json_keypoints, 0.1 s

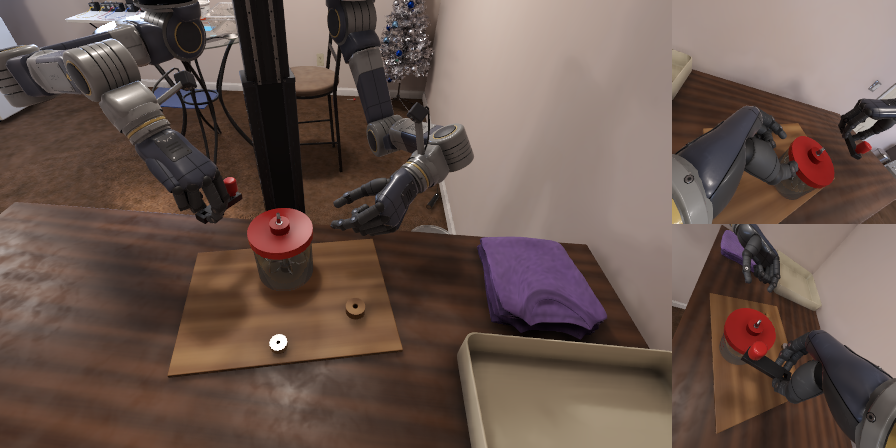R 530 -190 190, 0 0 -100, 76 65 0, 17, tips 15 30 124, 24 62 125, 6 62 125, -10 42 56, -22 41 51. L 582 24 172, -32 -85 -41, -93 36 0, 25, tips 14 -19 124, 15 -74 125, 6 -44 74, -10 -40 66, -21 -39 60. Base. Camera 1004 -111 556, -70 21 -68, 29 96 0
{"right": {"points": [530.5, -189.8, 309.8, 516.3, -202.1, 189.8, 544.1, -178.3, 189.7], "thumb": [15.5, 30.1, 123.9], "index": [24.0, 61.8, 125.3], "middle": [5.7, 61.7, 124.8], "ring": [-10.3, 41.9, 56.1], "little": [-21.8, 41.3, 50.9]}, "left": {"points": [621.1, 126.5, 220.7, 561.2, 31.9, 171.8, 603.4, 15.9, 172.1], "thumb": [14.4, -18.8, 124.0], "index": [15.1, -74.2, 125.1], "middle": [6.1, -43.7, 74.3], "ring": [-9.8, -40.0, 66.2], "little": [-21.4, -39.3, 59.8]}, "base": [0.0, 0.0, 0.000]}

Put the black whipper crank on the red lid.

{"right": {"points": [532.6, -177.0, 317.0, 523.0, -182.9, 197.1, 541.4, -171.5, 197.0], "thumb": [17.3, 49.8, 117.7], "index": [22.5, 51.4, 122.2], "middle": [6.1, 52.9, 121.2], "ring": [-10.5, 42.2, 55.9], "little": [-21.5, 41.3, 50.8]}, "left": {"points": [621.1, 126.8, 220.8, 561.4, 32.1, 172.0, 603.2, 16.2, 172.3], "thumb": [14.7, -18.8, 123.7], "index": [15.0, -74.4, 125.1], "middle": [6.3, -43.8, 73.9], "ring": [-9.8, -40.0, 66.3], "little": [-21.2, -39.3, 59.9]}, "base": [-0.1, 0.2, 0.000]}
